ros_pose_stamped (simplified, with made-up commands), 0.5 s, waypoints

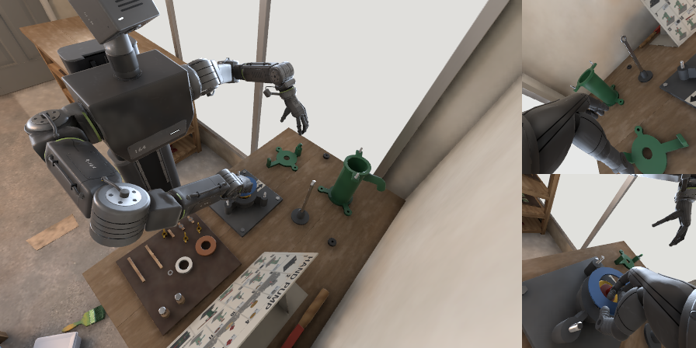R 334 138 91, 0 0 -100, -31 95 0, 7, tips 15 24 91, 15 50 92, 5 37 53, -9 36 47, -18 35 43. L 294 457 205, 0 0 -100, -100 0 0, 81, tips 13 10 103, 18 -89 104, 3 -89 105, -11 -90 102, -24 -88 86. Base. Camera 717 -216 839, -40 50 -77, 71 70 7
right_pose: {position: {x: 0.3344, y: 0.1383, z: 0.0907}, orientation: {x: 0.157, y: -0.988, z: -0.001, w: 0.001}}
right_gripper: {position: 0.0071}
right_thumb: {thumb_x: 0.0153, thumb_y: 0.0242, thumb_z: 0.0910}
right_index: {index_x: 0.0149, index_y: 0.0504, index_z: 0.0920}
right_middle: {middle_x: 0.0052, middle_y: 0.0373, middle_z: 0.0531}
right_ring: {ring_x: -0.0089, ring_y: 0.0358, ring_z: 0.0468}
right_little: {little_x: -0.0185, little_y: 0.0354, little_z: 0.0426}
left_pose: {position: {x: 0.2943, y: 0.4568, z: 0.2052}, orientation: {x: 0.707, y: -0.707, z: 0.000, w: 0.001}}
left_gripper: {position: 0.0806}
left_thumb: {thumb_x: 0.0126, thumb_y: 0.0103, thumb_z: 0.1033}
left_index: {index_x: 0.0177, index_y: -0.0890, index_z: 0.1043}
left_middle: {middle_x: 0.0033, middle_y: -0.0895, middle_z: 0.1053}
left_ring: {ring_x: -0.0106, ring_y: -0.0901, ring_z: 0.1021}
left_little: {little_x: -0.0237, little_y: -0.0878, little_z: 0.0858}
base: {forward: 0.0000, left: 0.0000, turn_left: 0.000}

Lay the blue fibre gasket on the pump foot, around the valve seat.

right_pose: {position: {x: 0.3351, y: 0.1383, z: 0.0851}, orientation: {x: 0.157, y: -0.988, z: -0.001, w: 0.001}}
right_gripper: {position: 0.0000}
right_thumb: {thumb_x: 0.0154, thumb_y: 0.0297, thumb_z: 0.0884}
right_index: {index_x: 0.0160, index_y: 0.0445, index_z: 0.0890}
right_middle: {middle_x: 0.0052, middle_y: 0.0374, middle_z: 0.0531}
right_ring: {ring_x: -0.0091, ring_y: 0.0360, ring_z: 0.0465}
right_little: {little_x: -0.0180, little_y: 0.0350, little_z: 0.0430}
left_pose: {position: {x: 0.2944, y: 0.4568, z: 0.2052}, orientation: {x: 0.707, y: -0.707, z: 0.000, w: 0.002}}
base: {forward: 0.0000, left: -0.0001, turn_left: 0.000}
